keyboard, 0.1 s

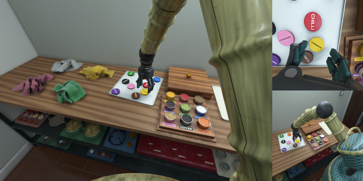R 57 499 602, 0 100 0, 79 0 -62, 72. Base. Head 1 41. Camera 1382, 0 66 75, 100 0 0

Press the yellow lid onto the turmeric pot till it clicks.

> d2 f6 w5 e1
